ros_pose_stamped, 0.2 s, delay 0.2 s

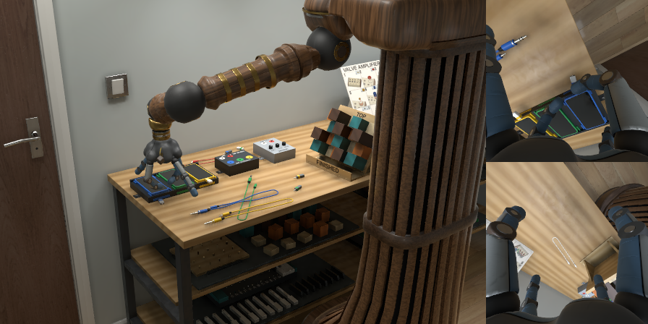R 411 -496 283, 0 0 -100, 0 100 0, 195, tips 0 -110 179, 109 0 179, 0 109 179, -109 0 179. L 518 572 66, -1 0 -100, -27 96 0, 27, tips 0 23 163, 146 0 158, 0 -23 163, -145 0 159. Base. Camera -1158 1356 938, 77 -51 -39, -55 -83 -1
right_pose: {position: {x: 0.4113, y: -0.4956, z: 0.2834}, orientation: {x: 0.000, y: -1.000, z: 0.000, w: 0.001}}
right_gripper: {position: 0.1954}
right_thumb: {thumb_x: 0.0000, thumb_y: -0.1096, thumb_z: 0.1789}
right_index: {index_x: 0.1094, index_y: 0.0000, index_z: 0.1790}
right_middle: {middle_x: 0.0000, middle_y: 0.1094, middle_z: 0.1790}
right_ring: {ring_x: -0.1094, ring_y: 0.0000, ring_z: 0.1790}
left_pose: {position: {x: 0.5179, y: 0.5719, z: 0.0659}, orientation: {x: 0.134, y: -0.991, z: 0.001, w: 0.005}}
left_gripper: {position: 0.0271}
left_thumb: {thumb_x: 0.0000, thumb_y: 0.0233, thumb_z: 0.1626}
left_index: {index_x: 0.1456, index_y: -0.0002, index_z: 0.1575}
left_middle: {middle_x: 0.0003, middle_y: -0.0234, middle_z: 0.1626}
left_ring: {ring_x: -0.1449, ring_y: -0.0003, ring_z: 0.1586}
base: {forward: 0.0000, left: 0.0000, turn_left: 0.000}

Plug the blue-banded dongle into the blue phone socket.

right_pose: {position: {x: 0.4112, y: -0.4957, z: 0.2834}, orientation: {x: 0.000, y: -1.000, z: 0.000, w: 0.000}}
left_pose: {position: {x: 0.4612, y: 0.5493, z: 0.0915}, orientation: {x: 0.133, y: -0.988, z: 0.011, w: 0.077}}
left_gripper: {position: 0.0272}
left_thumb: {thumb_x: 0.0000, thumb_y: 0.0226, thumb_z: 0.1626}
left_index: {index_x: 0.1459, index_y: -0.0002, index_z: 0.1573}
left_middle: {middle_x: 0.0003, middle_y: -0.0235, middle_z: 0.1626}
left_ring: {ring_x: -0.1465, ring_y: -0.0004, ring_z: 0.1578}
base: {forward: 0.0001, left: 0.0000, turn_left: 0.000}
